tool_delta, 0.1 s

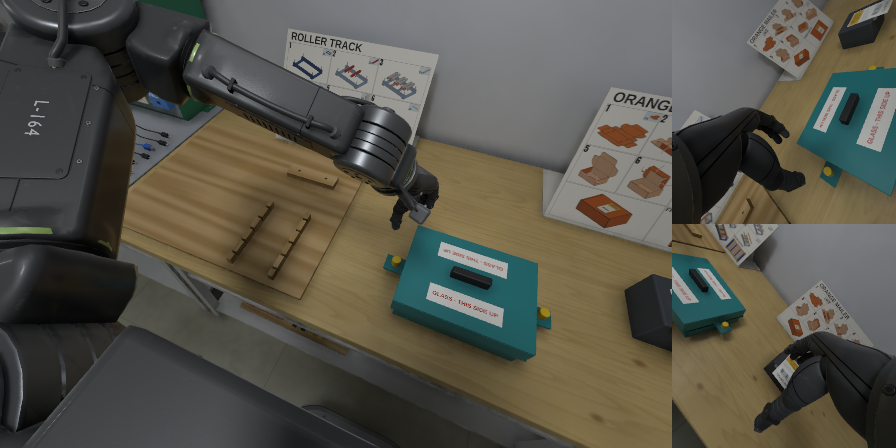R 507 342 41, 0 100 0, 14 0 99, 81, tips 13 -10 103, 18 89 104, 3 90 105, -11 90 102, -24 88 86. L 122 381 315, 0 100 0, -78 0 -62, 50, tips 12 -8 105, 20 -71 106, 5 -71 105, -8 -33 56, -18 -33 50. Base. Head 23 52. Camera 585, 0 79 61, 100 0 0

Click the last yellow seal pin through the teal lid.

done
